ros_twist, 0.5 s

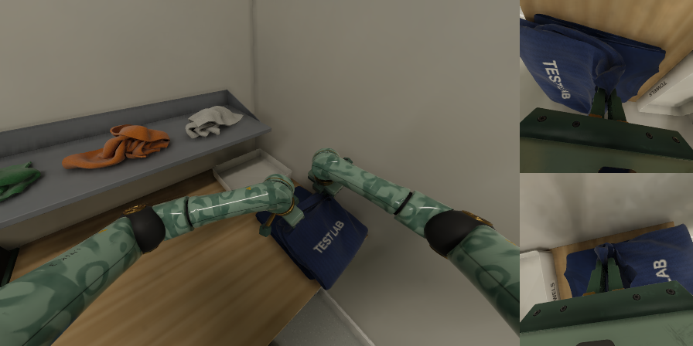R 603 -250 152, 34 -29 -89, -77 -63 -9, 8. L 485 -99 155, 34 -29 -89, 77 63 9, 7. Base. Head 0 40. Camera 133 0 640, 76 0 -64, 0 -100 0

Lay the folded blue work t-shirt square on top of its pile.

right_twist: {linear: {x: 0.073, y: 0.054, z: -0.079}, angular: {x: 0.01, y: -0.10, z: 0.02}}
right_gripper: {position: 0.005}
left_twist: {linear: {x: 0.072, y: 0.054, z: -0.079}, angular: {x: 0.02, y: -0.09, z: 0.02}}
left_gripper: {position: 0.005}
cmd_vel: {linear: {x: 0.000, y: 0.000}, angular: {z: 0.000}}
head: {pan: 0.00, tilt: 0.00}
